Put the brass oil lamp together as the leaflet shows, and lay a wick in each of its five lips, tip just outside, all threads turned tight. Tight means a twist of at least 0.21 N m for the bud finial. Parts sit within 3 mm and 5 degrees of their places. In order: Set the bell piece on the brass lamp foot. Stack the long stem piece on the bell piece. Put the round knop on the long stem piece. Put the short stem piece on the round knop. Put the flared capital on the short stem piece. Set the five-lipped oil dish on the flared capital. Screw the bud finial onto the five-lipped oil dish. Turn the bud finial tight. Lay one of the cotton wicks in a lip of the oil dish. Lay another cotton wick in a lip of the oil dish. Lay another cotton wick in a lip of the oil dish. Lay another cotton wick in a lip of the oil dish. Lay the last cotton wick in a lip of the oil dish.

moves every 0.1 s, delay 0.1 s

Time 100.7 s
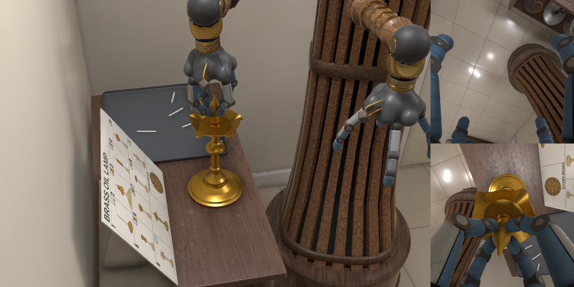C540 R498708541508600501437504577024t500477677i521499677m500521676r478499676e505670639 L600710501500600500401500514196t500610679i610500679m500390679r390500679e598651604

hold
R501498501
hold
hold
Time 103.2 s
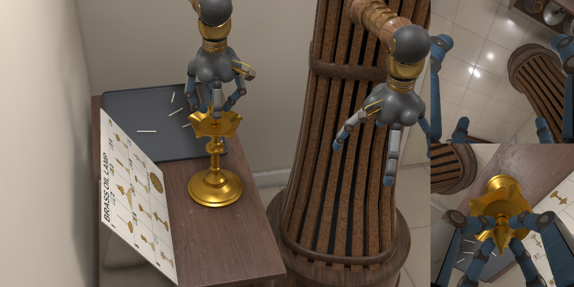C540 R498708540499600501402500480039t500470678i529499678m500529678r471499678e475645641 L600710501500600500401500514196t500610679i610500679m500390679r390500679e598651604

R501499501499448499500i502500500e472461494
R501499501499447499500
R501498501500448500500
R501498501500451500500r499500500e486476492
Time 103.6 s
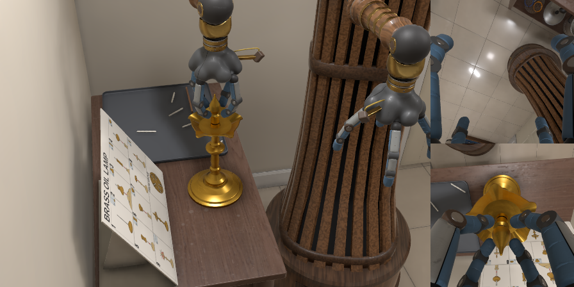C540 R498708541499600500439500421043t500469679i531500678m500531678r469500678e463628638 L600710501500600500401500514196t500610679i610500679m500390679r390500679e598651604

R501499501500453499500e495490497
R502499501500454499500e500499500
R501499501500455500500e501501500
R501499501500455500500e501502499
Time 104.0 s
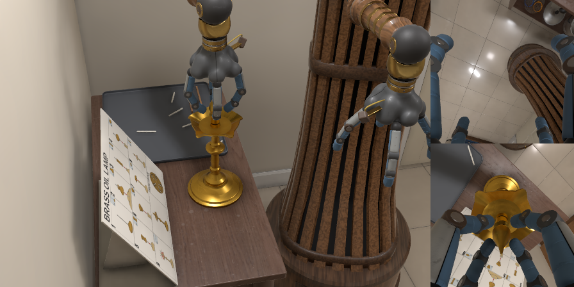C540 R498707540500600500518500402043t500469679i532500678m500531678r468500678e459621636 L600710501500600500401500514196t500610679i610500679m500390679r390500679e598651604

R501499501500454500500e500501500
R501499501500454500500e500500500
R502499501500455500500e500500500
R502499501500455500500e500501499
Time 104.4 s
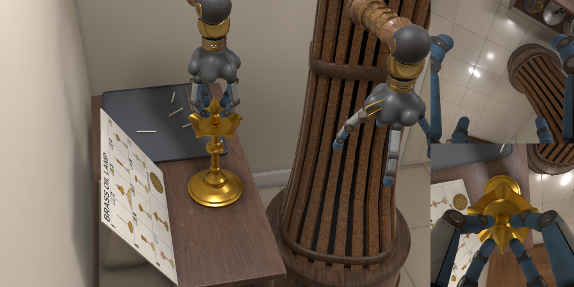C540 R498707541501600500577500437043t500469679i532500678m500531678r468500678e459622636 L600710501500600500401500514196t500610679i610500679m500390679r390500679e598651604

R502499501499454501500e500501500
R501498501499454500500e500500500
R501499501500455500500e500500499
R501499501500455500500e501501497
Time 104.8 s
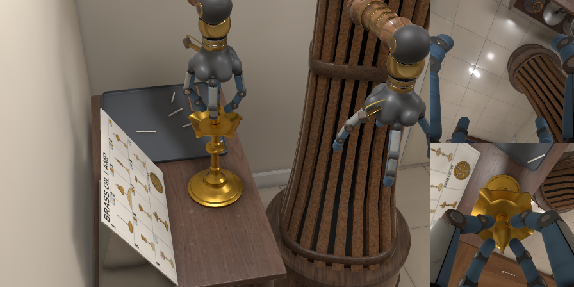C540 R498707541501600500600499502043t500469679i532500678m500531678r468500678e459622636 L600710501500600500401500514196t500610679i610500679m500390679r390500679e598651604

R502499501500454500500e500501499
R502499501500454500500e500501499
R501499501500455500500e500500500
R501499501499455500500e500499501
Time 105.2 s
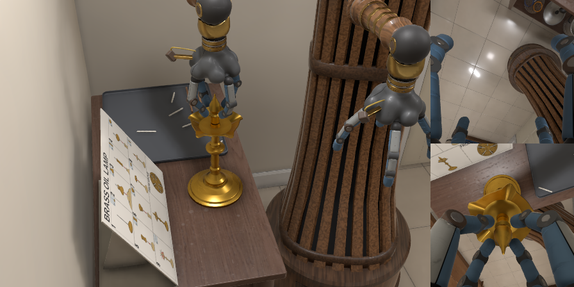C540 R498707541501600501575499566043t500469679i532500678m500531678r468500678e459622636 L600710501500600500401500514196t500610679i610500679m500390679r390500679e598651604

R502499501499454500500e500500501
R502499501500458501500e504509502
R501499501500465501500e511520505
R501499501500476500500e511519506
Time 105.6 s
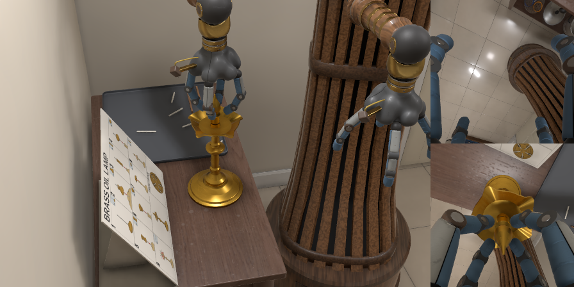C540 R498707541500600500524500597043t500469679i532500678m500531678r468500678e460623636 L600710501500600500401500514196t500610679i610500679m500390679r390500679e598651604

hold
hold
hold
Rt500505500i495500500m500495500r505500500e504506501
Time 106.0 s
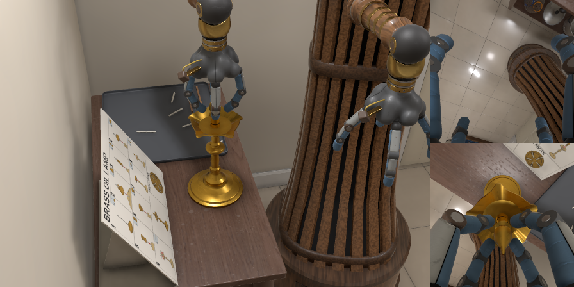C540 R498707541500600500495500600043t500469679i532500678m500531678r468500678e462628638 L600710501500600500401500514196t500610679i610500679m500390679r390500679e598651604

Ri491500500m500491500r509500500e507511503
Rt500505500i496500500m500496500r504500500e508513503
Rt500505500i495500500m500496500r504500500e508512503
R502499502500501500500t500502499i497500499m500496499r503500499
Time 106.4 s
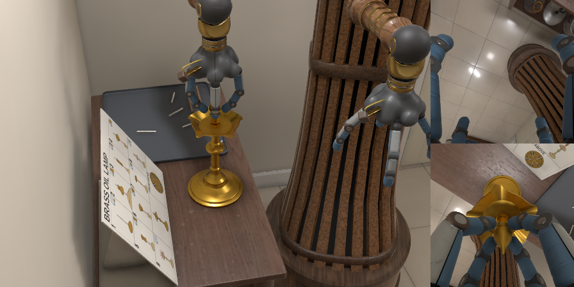C540 R498707540500600500496500600034t500473679i526500679m500526679r474500679e465631639 L600710501500600500401500514196t500610679i610500679m500390679r390500679e598651604

R502499501500503500500t500508495i486500493m500485493r514500493
R502499501500514500500t500510494i482500490m500482490r517500491
R501499500500527501500t500508496i485500492m499485492r513500493e508513502
R502498500500540501500t500512493i479501488m499480488r519500489
